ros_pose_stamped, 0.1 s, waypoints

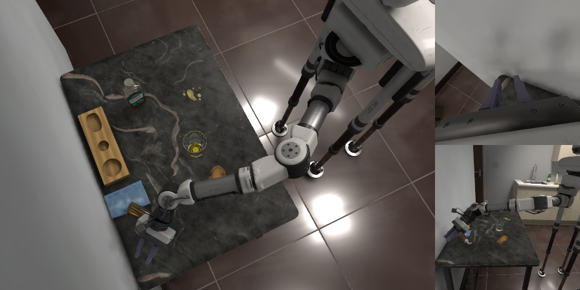R 1050 148 865, 71 38 -59, 46 -89 -1, 28. Base. Camera 926 329 2102, -20 -27 -94, -84 55 2
pose: {position: {x: 1.0498, y: 0.1475, z: 0.8654}, orientation: {x: -0.868, y: -0.207, z: -0.437, w: 0.113}}
gripper: {position: 0.0277}
base: {forward: 0.0000, left: 0.0000, turn_left: 0.000}

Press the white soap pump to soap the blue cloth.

pose: {position: {x: 1.0141, y: 0.1422, z: 0.8571}, orientation: {x: -0.883, y: -0.133, z: -0.444, w: 0.071}}
gripper: {position: 0.0649}
base: {forward: 0.0000, left: 0.0005, turn_left: 0.000}
